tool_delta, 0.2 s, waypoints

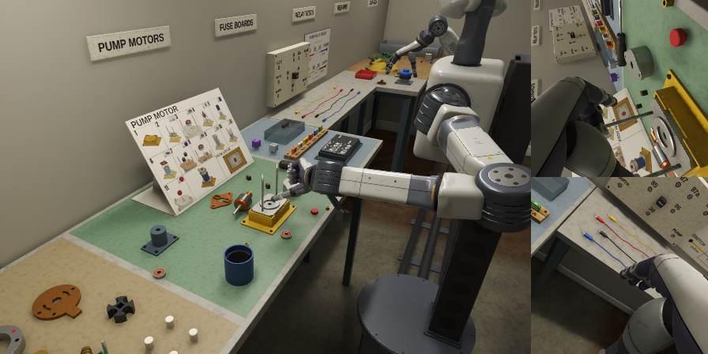R 593 352 1600, 0 100 0, -86 0 51, 96, tips 15 -12 123, 21 106 124, 4 106 125, -13 107 122, -28 104 102. L 55 501 858, -74 55 38, -46 0 -89, 70, tips 15 12 123, 16 -102 125, 6 -44 74, -10 -40 66, -22 -39 60. Camera 608, 0 48 88, 100 0 0

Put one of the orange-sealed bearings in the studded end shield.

R500500500 L476500484494501495480t500483501i500511501m500500500l500500500
